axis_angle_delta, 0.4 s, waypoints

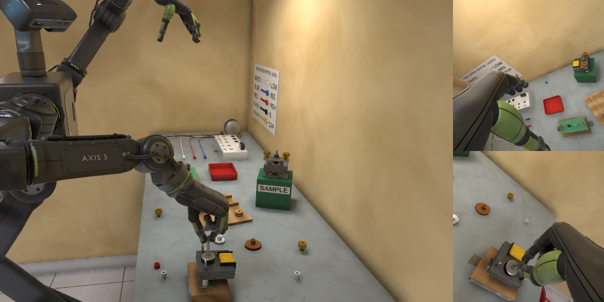R 392 -445 130, 3 0 -100, 100 -10 2, 0, tips 15 36 125, 16 53 126, 6 44 69, -10 41 61, -21 40 55. L 423 56 515, 0 0 -100, -99 -14 0, 96, tips 15 12 123, 21 -106 124, 4 -106 125, -13 -107 122, -28 -104 102. Base. Camera 234 -1060 530, 28 91 -32, 96 -29 2

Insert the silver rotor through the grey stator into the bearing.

right position: 0.0 0.0 -1.2; rotation: -0.51 -0.61 -0.61 0.9; thumb: 0.1 0.5 -0.1; index: 0.1 -0.6 -0.2; middle: 0.0 0.0 0.1; ring: 0.0 0.0 0.0; little: 0.0 0.0 0.0
left position: 0.0 0.0 0.0
base: 0.0 0.0 0.0
